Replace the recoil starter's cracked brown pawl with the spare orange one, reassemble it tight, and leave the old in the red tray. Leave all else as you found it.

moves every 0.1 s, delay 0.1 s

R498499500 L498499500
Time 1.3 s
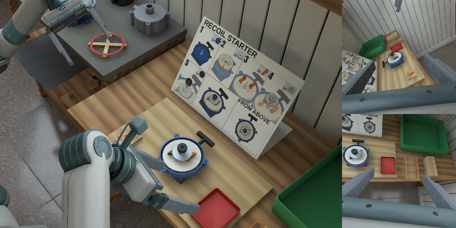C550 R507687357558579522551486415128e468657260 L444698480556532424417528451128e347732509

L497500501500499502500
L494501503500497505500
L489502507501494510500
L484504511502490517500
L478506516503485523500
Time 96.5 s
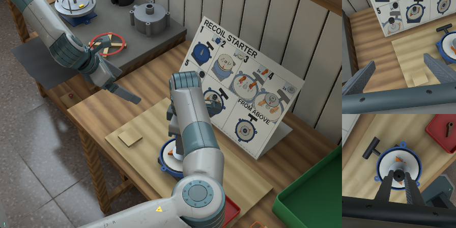C550 R512745423499600500459500409029e516674338 L471725469552581528548500412128e377643505

R501500499500567500500
R500499499500549500500
hold
hold
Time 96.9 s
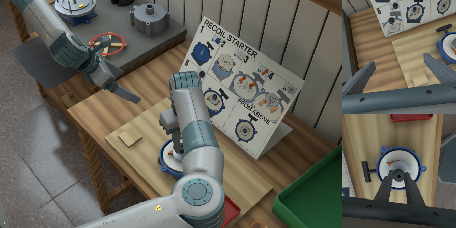C550 R513745423500600500411500455029e516673338 L471725469552581528548500412128e377643504

R500499499500503500500
hold
hold
R500499499500500500510
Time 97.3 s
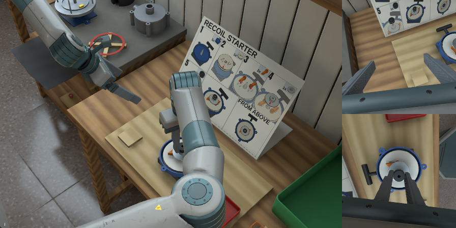C550 R513745423500600500408500460029e516673338 L471725469552581528548500412128e377643504

R500499498500500500508
hold
hold
R499499499500488500500
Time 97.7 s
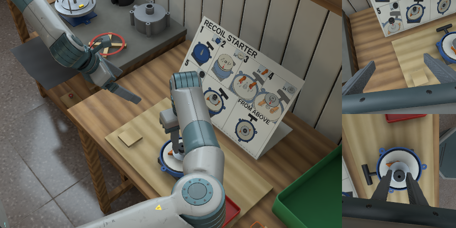C550 R513745423500600500408500460037e516673338 L471725469552581528548500412128e377643504

R500499499500466500500
R500500499500446500500
R500500499500434500500
R499500499500429500500
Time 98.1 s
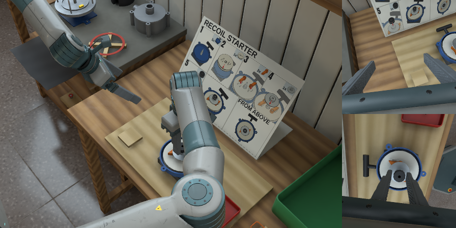C550 R513745423500600500430499428037e516673338 L471725469552581528548500412128e377643504

R499499499500428500500
R499499498500428500500
R499499498500428500500
R500499499500427500500
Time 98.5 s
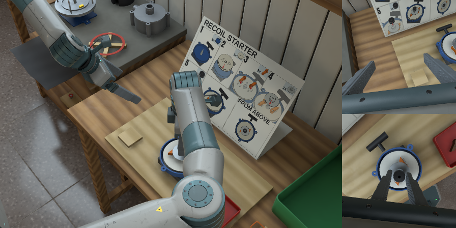C550 R513745423500600499504499400037e516675338 L471725469552581528548500412128e377643504

R500499499501427500500
R500499499501428500500
R499500498500428500500e500501500
R499500498500428500500
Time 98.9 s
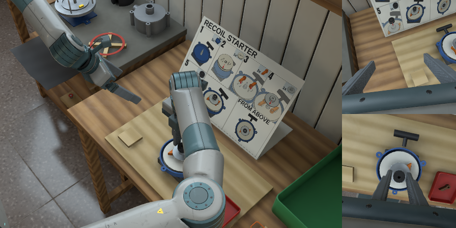C550 R513745423500600500576500435037e516677338 L471725469552581528548500412128e377643504

R499499499500428500500
R500499499500428500500
R500499499500428500500
R500499499500427500500
